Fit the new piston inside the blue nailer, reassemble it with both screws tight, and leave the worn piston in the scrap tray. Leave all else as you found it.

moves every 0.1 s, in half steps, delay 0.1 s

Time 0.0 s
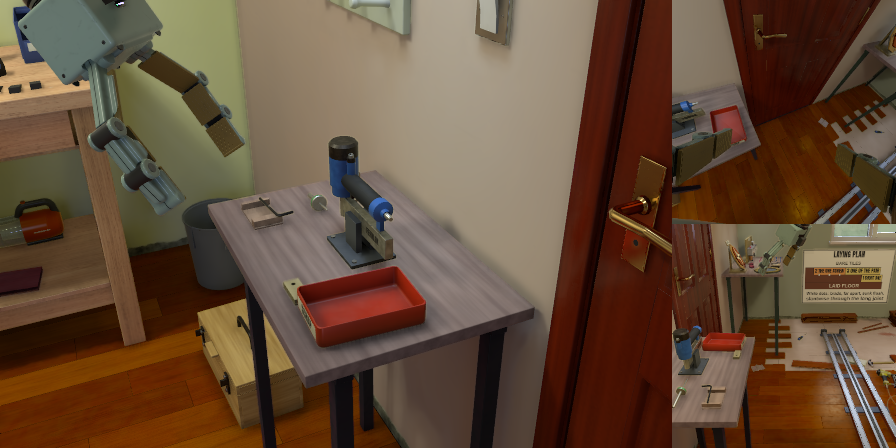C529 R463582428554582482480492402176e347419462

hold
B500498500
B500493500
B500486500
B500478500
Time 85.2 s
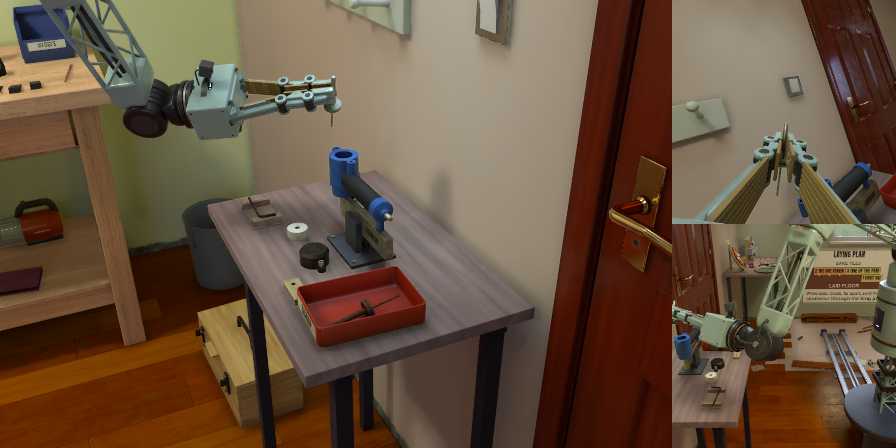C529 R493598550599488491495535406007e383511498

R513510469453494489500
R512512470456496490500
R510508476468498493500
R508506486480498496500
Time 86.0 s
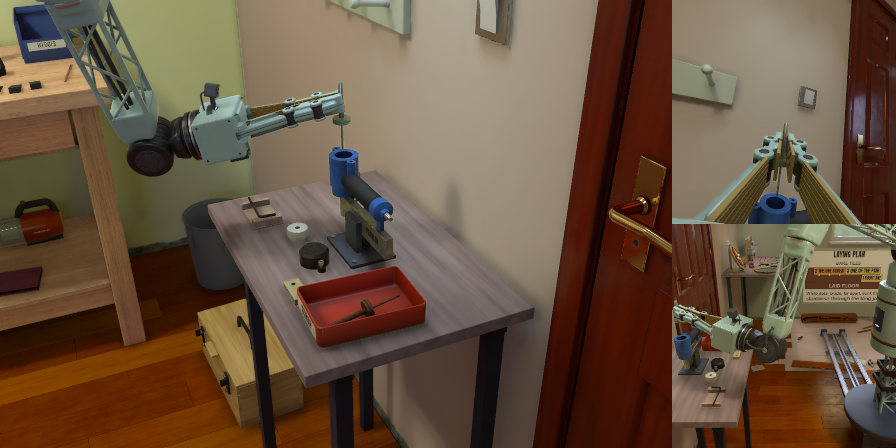C529 R496601544598479501501500400007e390513496

R501502498
R501510498
R502522501
R502540501
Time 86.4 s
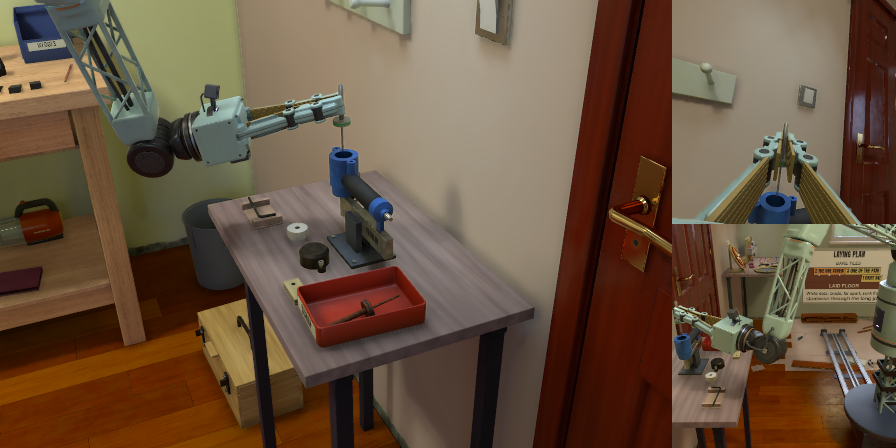C529 R496603544598480501501500400007e390514496

R502552501
R500558500
R500554500
R498544499
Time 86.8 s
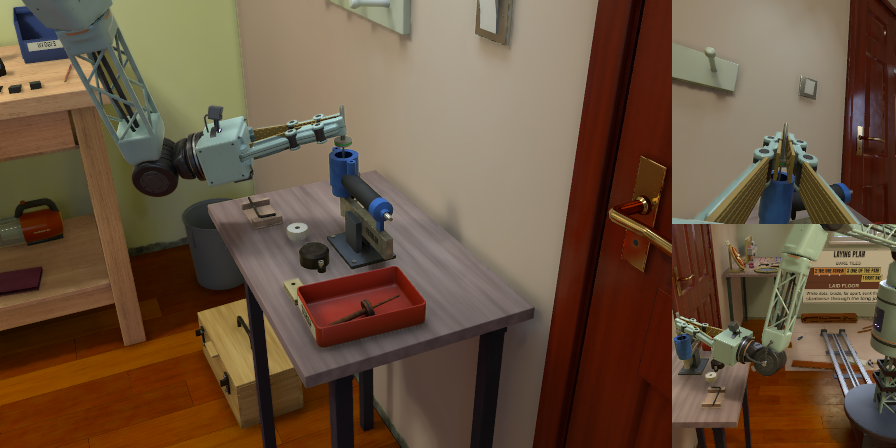C529 R496614544598479500500500400007e392525499

R498532499
R500520500
R500516500
R500514500
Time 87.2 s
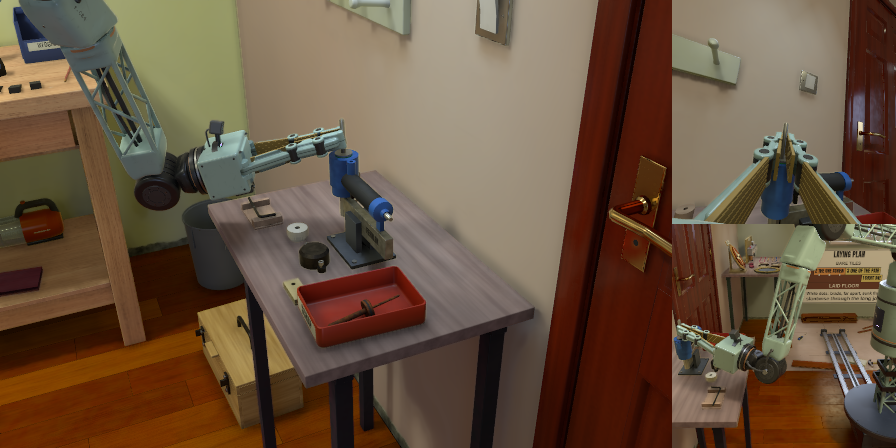C529 R496618544598478501501500400007e392529499

hold
hold
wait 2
R501504498499500502513
hold
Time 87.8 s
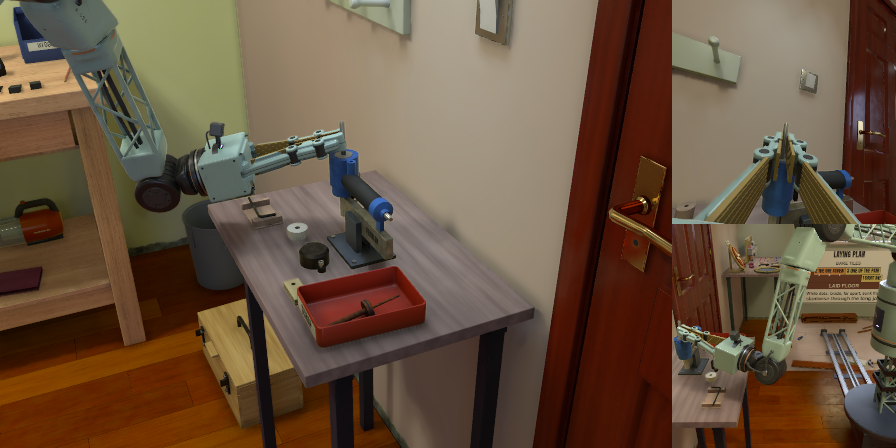C529 R496619544598478501501500400007e392530499

hold
R500500500
R500494500
R502480501501500509500
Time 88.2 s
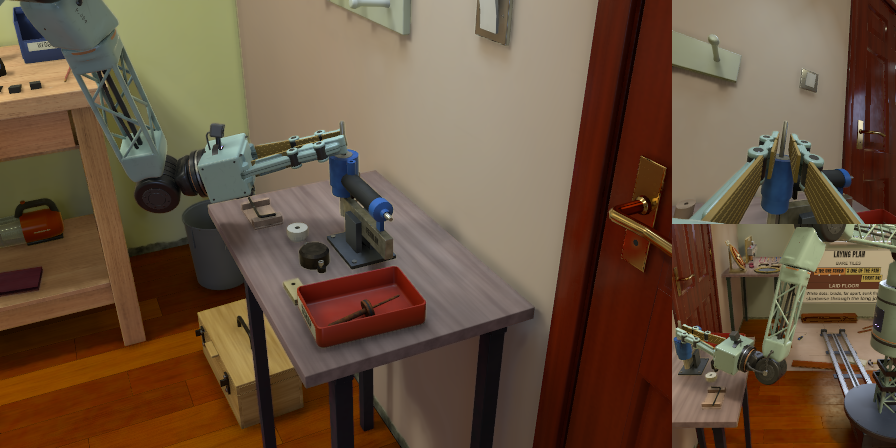C529 R496619544598479501501500400020e392529499

R504464500500500515500
R506446500501500524500
R510442502498500530500
R509442499499502528500
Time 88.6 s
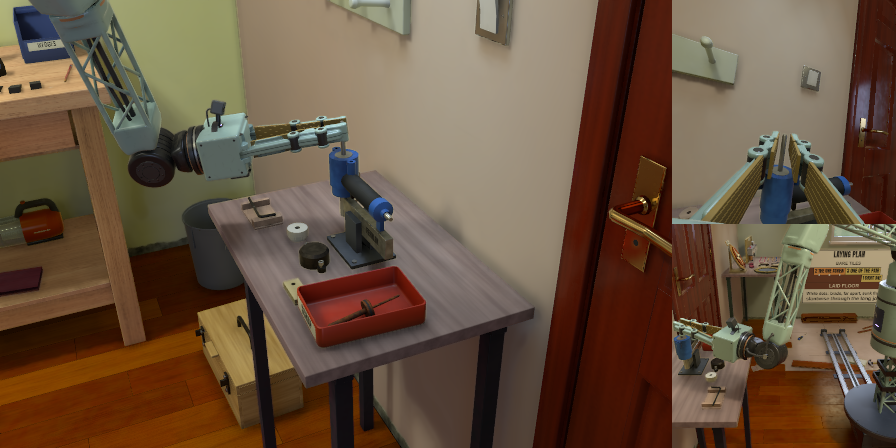C529 R498610544600493502502500400020e390510495

R507456499499502523500
R504476502500500515500
hold
hold
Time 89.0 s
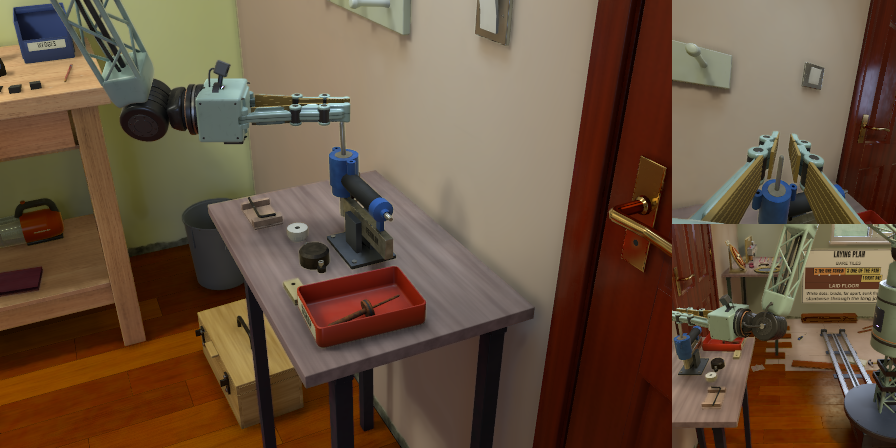C529 R498603544600504501501500400020e388497491

R500502500501500498480
hold
hold
hold
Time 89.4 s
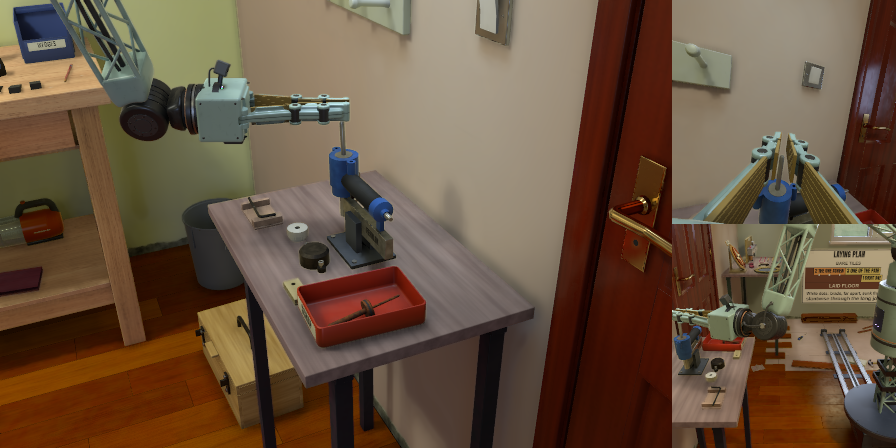C529 R498603544600503501501501400000e388498491

R500502500
R500508500
R500514500
R500526500
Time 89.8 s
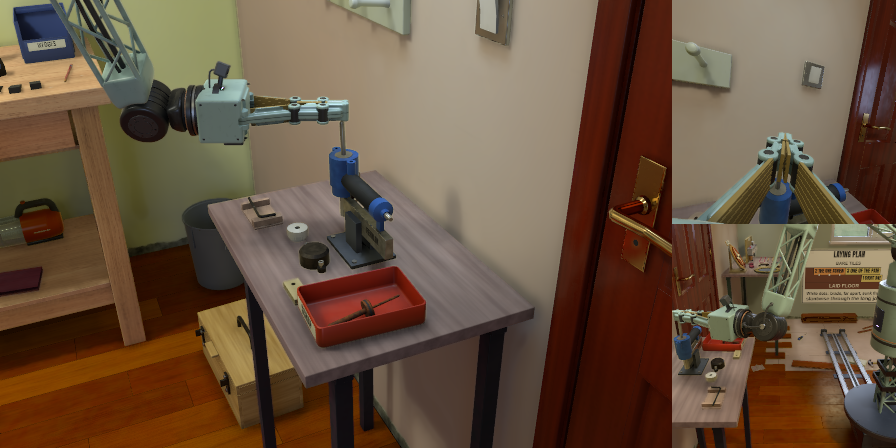C529 R498605544600503501501501400000e388499491

R500534500
R500546500499500502500
R500548500
R500546500
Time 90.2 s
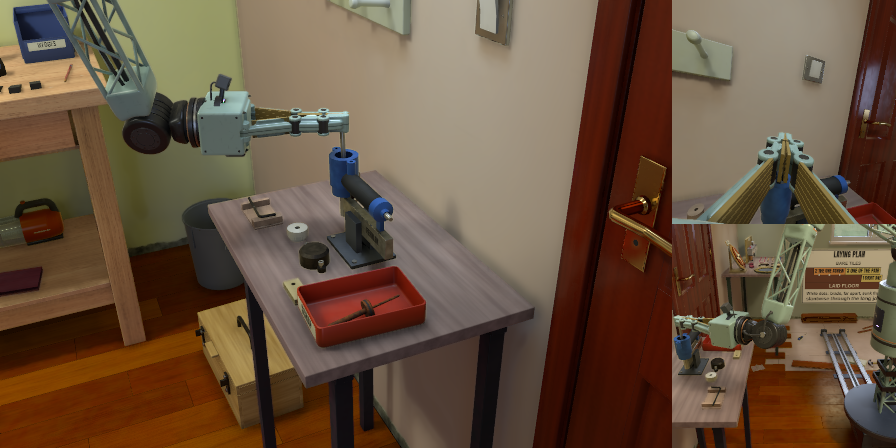C529 R498612544600503501501501400000e389505493

R502544501499500502500
R501536498
R501526498
R500514500
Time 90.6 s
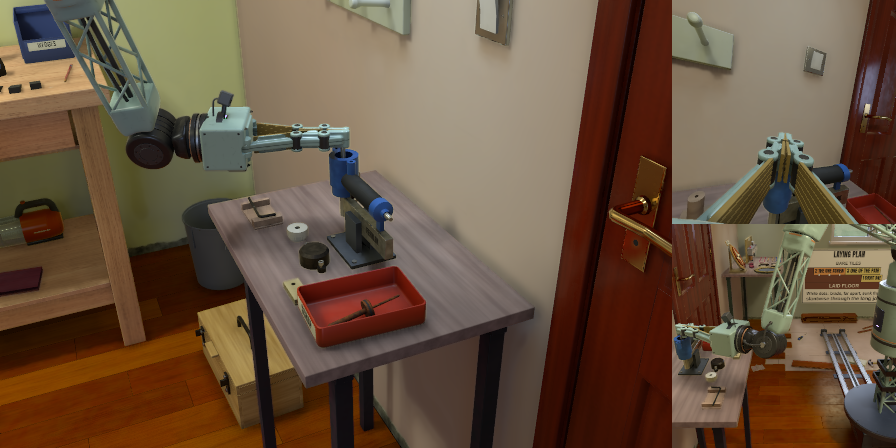C529 R499617544600502501501500400000e390510495

R500512500
hold
hold
R494504498
R489498495500500506500
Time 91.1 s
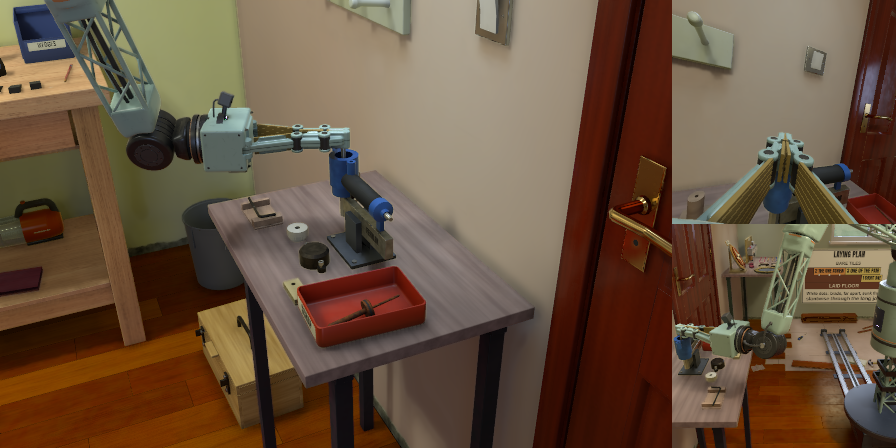C529 R499617544600502501501500400000e390510495

R468496489499500517500
R447496482498502530540
R427516478498502540540
R422540480498502547540
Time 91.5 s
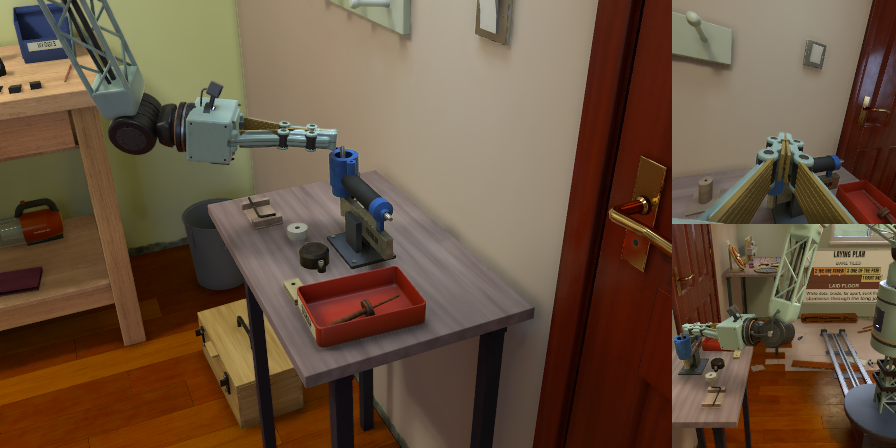C529 R488618541598519502502500400006e384495492

R430568486499502545540
R443586496500502541534
R457598504498502536500
R468596504498502530500
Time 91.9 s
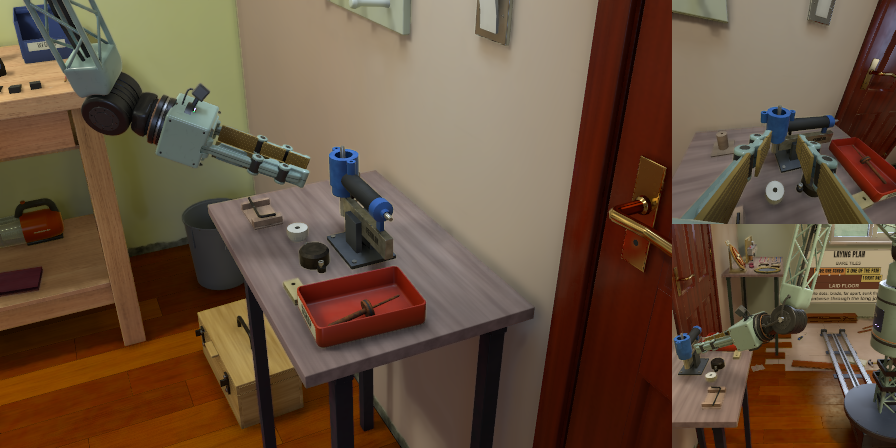C529 R476634539589545501501500400054e380490491

R481586505501500524500
R490572502500500520500
R494550498500500515500
R498532499501498509500
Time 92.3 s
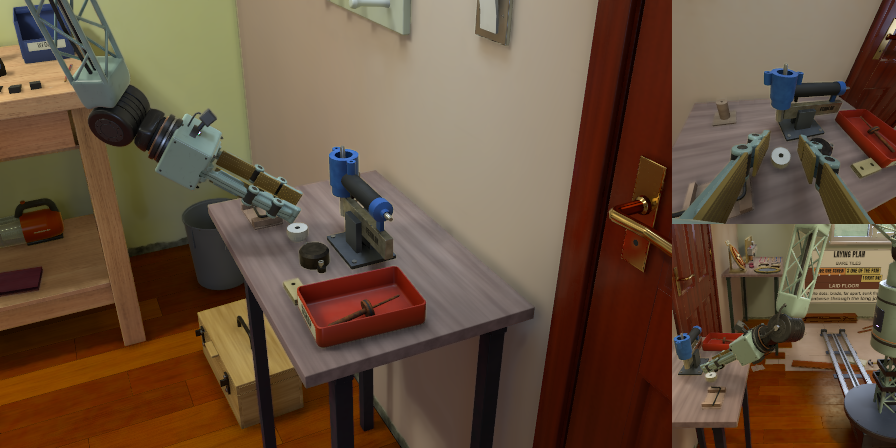C529 R473650540583556500500500400054e382496493

R500512500
hold
hold
hold
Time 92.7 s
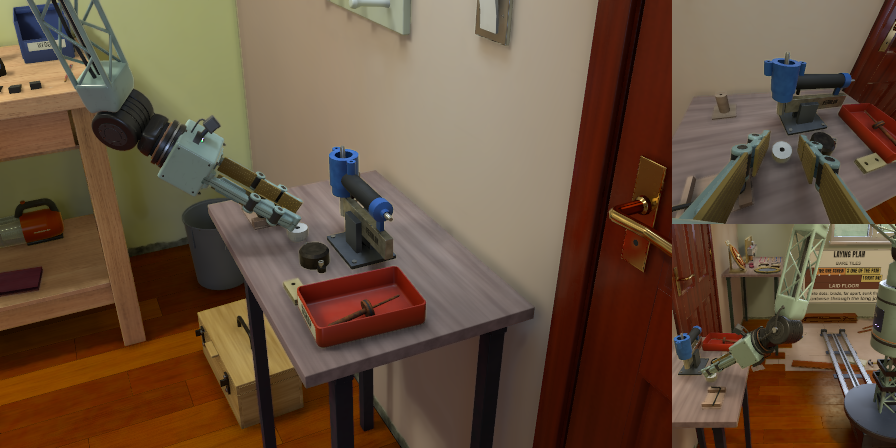C529 R473651540582557501501500400054e383497493

R504508500
R508516501
R511526500
R511530500
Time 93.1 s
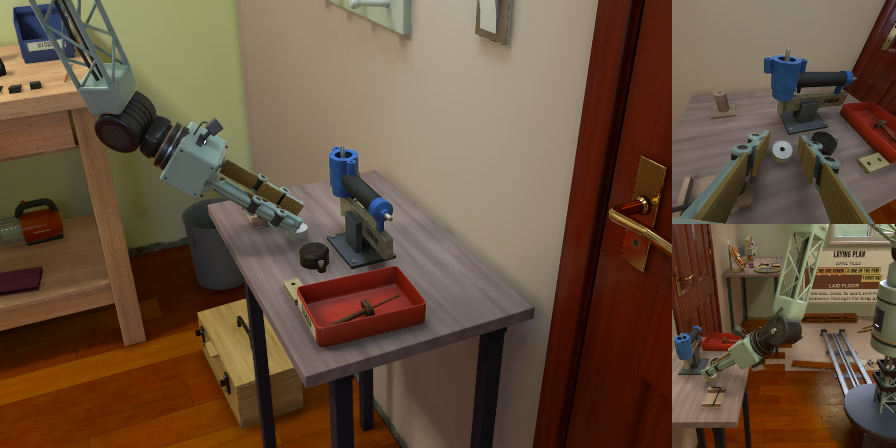C529 R475654540582557501501500400054e384499494

R507524499
R504516500
hold
hold
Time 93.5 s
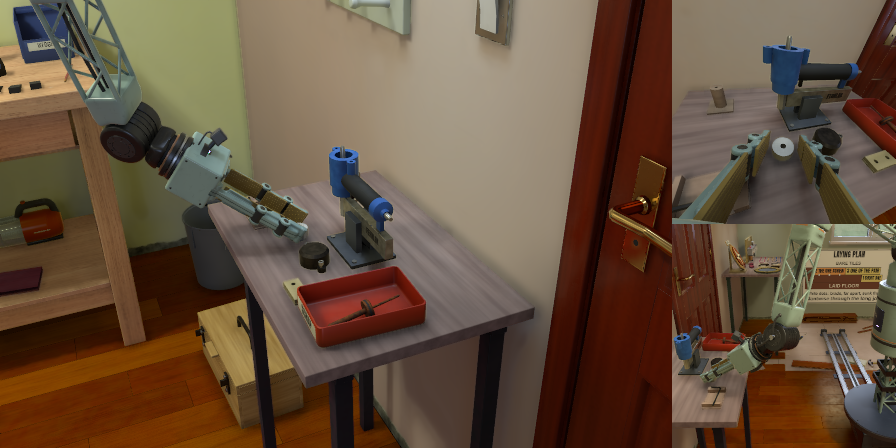C529 R476658540582557501501500400054e385503494

hold
R500500500500500500476
hold
hold
